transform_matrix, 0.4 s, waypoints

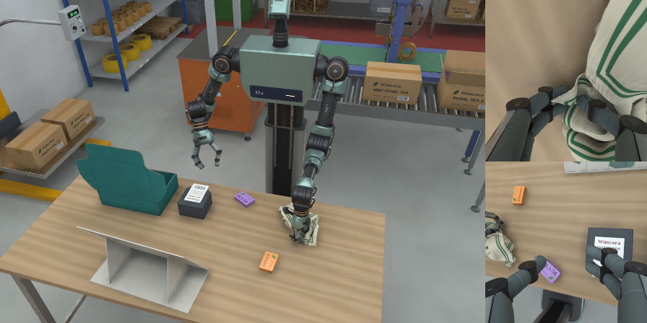R 416 -220 250, 38 28 -88, 15 -96 -24, 50, tips 0 -34 146, 12 33 147, -12 33 147. L 514 192 17, 1 1 -100, -91 42 0, 11, tips 0 22 143, 12 -7 147, -12 -6 147. Base. Camera 1625 331 1297, -75 -25 -62, -29 96 -4
right matrix: 0.912 0.148 0.383 0.416 0.039 -0.959 0.280 -0.220 0.409 -0.240 -0.880 0.250; gripper: 0.050; thumb: 0.000 -0.034 0.146; index: 0.012 0.033 0.147; middle: -0.012 0.033 0.147
left matrix: -0.422 -0.907 0.007 0.514 -0.907 0.422 0.005 0.192 -0.007 -0.004 -1.000 0.017; gripper: 0.011; thumb: 0.000 0.022 0.143; index: 0.012 -0.007 0.147; middle: -0.012 -0.006 0.147
base: 0.000 0.000 0.000

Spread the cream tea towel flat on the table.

right matrix: 0.912 0.148 0.382 0.417 0.040 -0.960 0.278 -0.219 0.408 -0.238 -0.881 0.250
left matrix: -0.425 -0.905 0.001 0.508 -0.905 0.425 0.002 0.195 -0.003 0.000 -1.000 0.005; gripper: 0.009; thumb: 0.000 0.022 0.145; index: 0.012 -0.002 0.145; middle: -0.012 0.000 0.145
